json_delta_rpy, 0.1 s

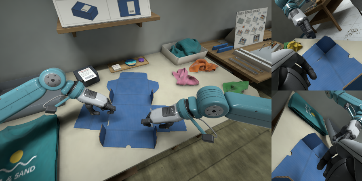R 368 -72 899, 11 15 -98, 7 98 16, 17, tips 17 25 106, 17 69 108, 6 44 74. L 420 133 903, -2 -11 -99, 0 99 -11, 17, tips 17 -25 107, 17 -69 108, 6 -44 74. Base. Head 0 47. Camera 161 0 1327, 68 0 -73, 0 -100 0

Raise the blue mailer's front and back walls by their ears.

{"right": {"position": {"x": 0.3, "y": -2.0, "z": 3.0}, "rotation": {"roll": -2.3, "pitch": -0.6, "yaw": 0.4}}, "left": {"position": {"x": 21.3, "y": 1.2, "z": 4.2}, "rotation": {"roll": 1.9, "pitch": 1.1, "yaw": -0.7}}}
